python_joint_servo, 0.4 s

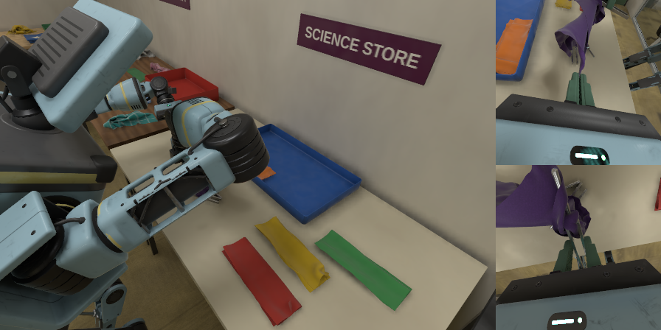R joints 143 17 -109 109 106 -70 92, 432 -22 144, 2 5 -100, -11 -99 -5, 22. L joints 90 50 -52 77 123 -88 -78, 547 246 137, -15 -82 -56, -98 19 -1, 2. Torso joints 368. Base. Camera 119 -638 714, 53 58 -62, 75 -66 2
right.servo_j([2.488, 0.305, -1.898, 1.907, 1.854, -1.219, 1.607])
right.gripper.move(0.022)
left.servo_j([1.563, 0.868, -0.902, 1.349, 2.151, -1.535, -1.367])
left.gripper.move(0.002)
torso.move(0.368)
base.move(0.000, 0.000, 0.000)

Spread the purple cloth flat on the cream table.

right.servo_j([2.494, 0.307, -1.907, 1.909, 1.861, -1.234, 1.638])
right.gripper.move(0.013)
left.servo_j([1.570, 0.878, -0.900, 1.330, 2.141, -1.552, -1.377])
left.gripper.move(0.000)
